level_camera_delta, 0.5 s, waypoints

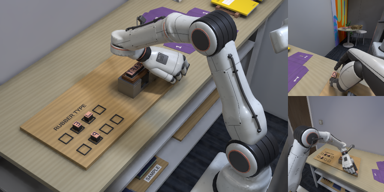R 167 1056 1342, 27 78 56, 92 -3 -39, 19, tips 21 38 176, 22 94 178, 9 61 105, -14 57 94, -30 55 84. Base. Camera 1106, 3 67 74, 100 -4 0

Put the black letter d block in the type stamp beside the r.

R500503500500500500489t500508500i500490500m500500500r500500500l500500500 B500500500
